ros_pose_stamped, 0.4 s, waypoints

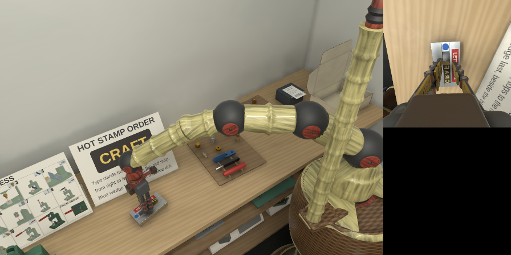R 359 717 52, 0 0 -100, 92 38 0, 30. Base. Camera -419 681 1113, 72 -20 -66, -34 -94 -9
pose: {position: {x: 0.3591, y: 0.7168, z: 0.0524}, orientation: {x: -0.555, y: -0.832, z: -0.001, w: 0.000}}
gripper: {position: 0.0304}
base: {forward: 0.0000, left: 0.0000, turn_left: 0.000}

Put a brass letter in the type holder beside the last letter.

pose: {position: {x: 0.3754, y: 0.6935, z: 0.1539}, orientation: {x: -0.555, y: -0.832, z: 0.001, w: -0.001}}
gripper: {position: 0.0303}
base: {forward: 0.0001, left: 0.0001, turn_left: 0.000}
